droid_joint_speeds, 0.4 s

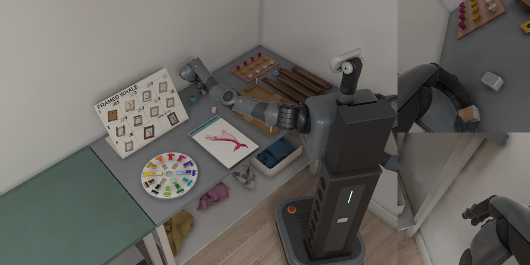R joints -43 21 -41 135 -43 -67 63, 292 -171 670, 1 1 -100, 92 -39 1, 96, tips 17 -13 122, 29 106 123, 6 107 125, -18 107 121. L joints 57 56 -26 33 90 -74 -60, 664 532 823, -1 1 -100, -80 60 1, 32, tips 17 -22 123, 26 -71 125, 6 -71 125, -13 -41 66. Torso joints 540. Base. Camera -1047 619 2252, 69 -1 -72, -12 -99 -10

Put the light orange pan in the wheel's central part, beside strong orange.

[0.00, 0.00, 0.00, 0.00, 0.00, 0.00, 0.00, 0.00, 0.000, 0.000, 0.000, 0.000, 0.000, 0.000, 0.000, 0.000, 0.000, 0.000, 0.000, 0.000, 0.03, -0.02, -0.01, -0.07, -0.01, 0.00, -0.04, 0.80, 0.000, -0.008, 0.000, -0.001, 0.013, 0.000, 0.000, 0.013, 0.000, 0.000, 0.000, 0.000, 0.000, 0.000, 0.000, 0.000]
